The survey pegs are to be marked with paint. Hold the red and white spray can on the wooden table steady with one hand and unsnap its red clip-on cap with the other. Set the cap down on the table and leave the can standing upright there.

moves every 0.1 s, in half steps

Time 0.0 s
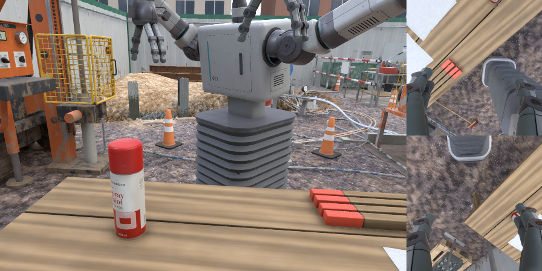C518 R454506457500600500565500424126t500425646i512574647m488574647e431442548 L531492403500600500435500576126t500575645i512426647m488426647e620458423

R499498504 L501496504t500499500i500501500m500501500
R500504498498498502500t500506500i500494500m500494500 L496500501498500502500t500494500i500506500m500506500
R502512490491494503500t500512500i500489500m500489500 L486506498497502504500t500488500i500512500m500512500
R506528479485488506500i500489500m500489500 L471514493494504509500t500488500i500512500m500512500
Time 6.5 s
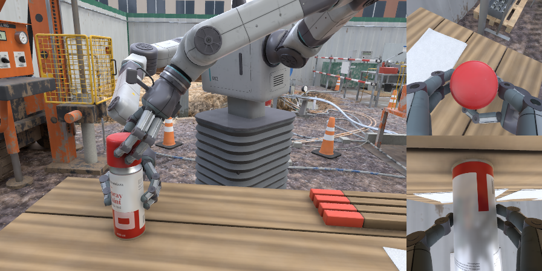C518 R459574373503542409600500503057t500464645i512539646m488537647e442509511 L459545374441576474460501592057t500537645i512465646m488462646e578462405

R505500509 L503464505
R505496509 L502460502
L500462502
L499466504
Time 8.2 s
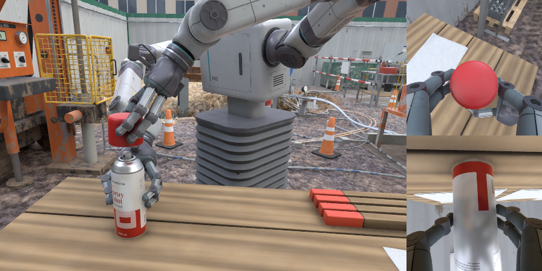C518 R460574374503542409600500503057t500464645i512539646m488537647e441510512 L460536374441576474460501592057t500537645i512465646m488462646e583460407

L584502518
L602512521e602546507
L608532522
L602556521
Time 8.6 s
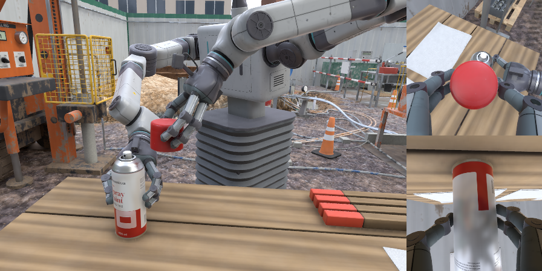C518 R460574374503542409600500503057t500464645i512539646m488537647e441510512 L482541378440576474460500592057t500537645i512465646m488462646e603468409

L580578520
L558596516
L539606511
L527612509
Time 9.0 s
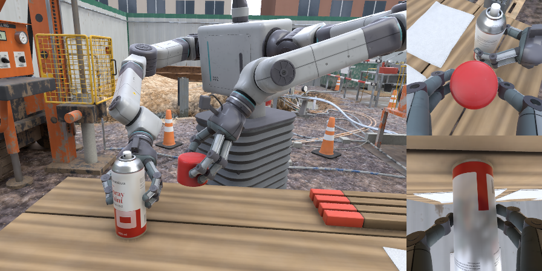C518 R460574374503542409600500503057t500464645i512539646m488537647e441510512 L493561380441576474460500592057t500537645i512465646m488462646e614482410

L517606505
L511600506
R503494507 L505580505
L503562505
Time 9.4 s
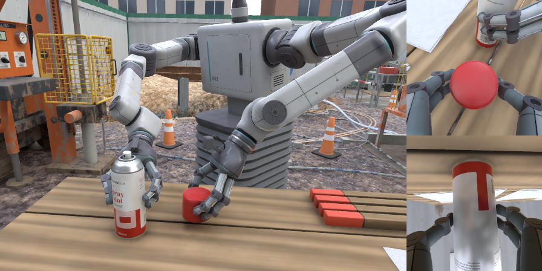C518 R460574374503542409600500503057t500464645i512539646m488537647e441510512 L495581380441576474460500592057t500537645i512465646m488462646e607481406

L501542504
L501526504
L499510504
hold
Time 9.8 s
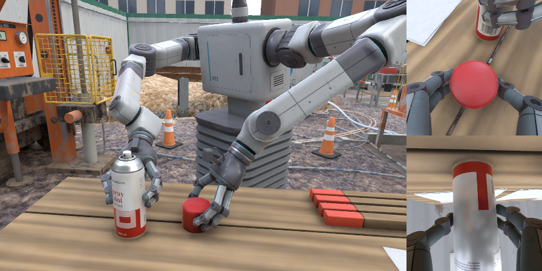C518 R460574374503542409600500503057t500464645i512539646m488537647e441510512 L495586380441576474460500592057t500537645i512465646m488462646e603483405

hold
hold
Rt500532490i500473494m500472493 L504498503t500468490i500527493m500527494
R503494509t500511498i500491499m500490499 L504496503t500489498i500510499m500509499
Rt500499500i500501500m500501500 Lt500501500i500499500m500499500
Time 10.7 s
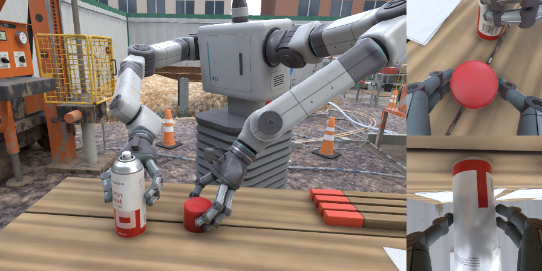C518 R460573374503542409600500503064t500460645i512542647m488540647e440510513 L495586380441576474460500592063t500540645i512461647m488459646e604483405

R502484539t500487500i500510500m500510500e467504527 L522466512t500512500i500487499m500489500e542510517
R500476545t500482500i500515500m500515500 L526458515t500515500i500484499m500485500e562532527
R501478543t500485500i500513500m500514500 L528460515500498500500t500515500i500485500m500486500e570558532
R500476538i500508500 L520462516500500500500t500509500m500492500e573592539
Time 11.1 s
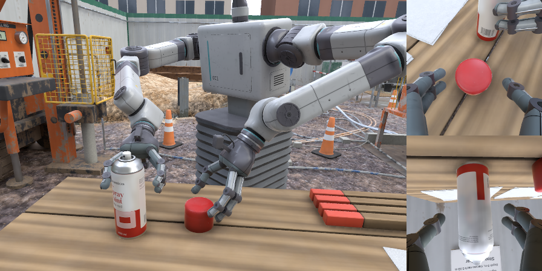C518 R460569383503542409600500503097t500442645i512557647m488555647e432511520 L500578383441576474460500591095t500557645i512445647m488444647e617490410

R500476536t500497500 L522460514e572614551
R499472542 L528458515m500499500e563614557
R499450555 L536432516e554598566
R497444564 L541422521e544580564
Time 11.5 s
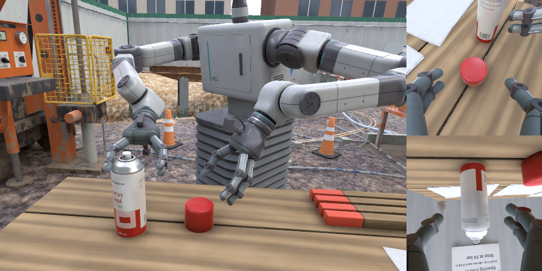C518 R459562392503542409600500503100t500441645i512558647m488557647e424510528 L506568385441576474460500592099t500559645i512442647m488443647e631513423

R499450555 L533432518e527550545
R500468535 L520458512e513520520
R500484514 L510480504e503502505
L502492500
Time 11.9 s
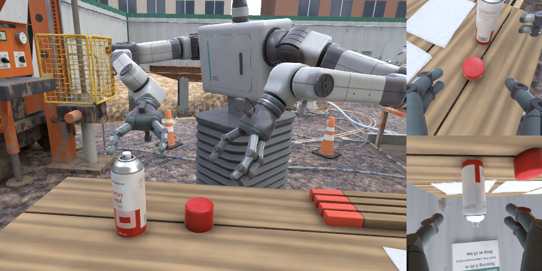C518 R459557398503542409600500503100t500441645i512558647m488557647e419507534 L510560387441576474460500592099t500559645i512442647m488443647e635521430

R500498502
hold
hold
hold
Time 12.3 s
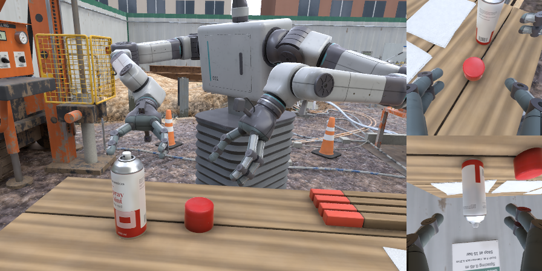C518 R459557398503542409600500503100t500441645i512558647m488557647e419507534 L510560387441576474460500592099t500559645i512442647m488443647e635520430

R498496500
L499496504
hold
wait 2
L500496502
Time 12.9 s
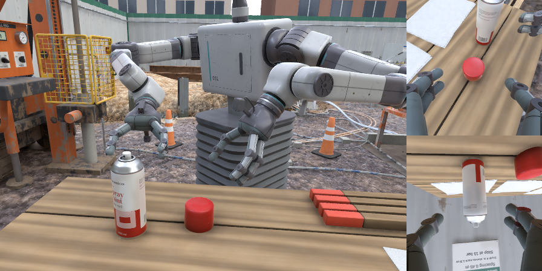C518 R459557397503542409600500503100t500441645i512558647m488557647e419507534 L510560387441576474460500592099t500559645i512442647m488443647e635520430

R500498502
hold
hold
hold
R501496504
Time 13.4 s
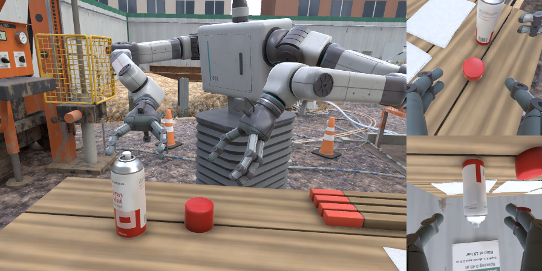C518 R459557397503542409600500503100t500441645i512558647m488557647e419507533 L510560387441576474460500592099t500559645i512442647m488443647e635520429

hold
hold
hold
hold
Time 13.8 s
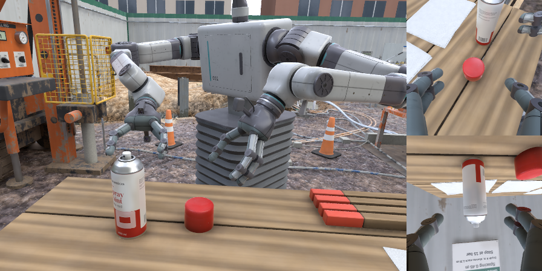C518 R459557397503542409600500503100t500441645i512558647m488557647e419507534 L510560387441576474460500592099t500559645i512442647m488443647e635520429

done
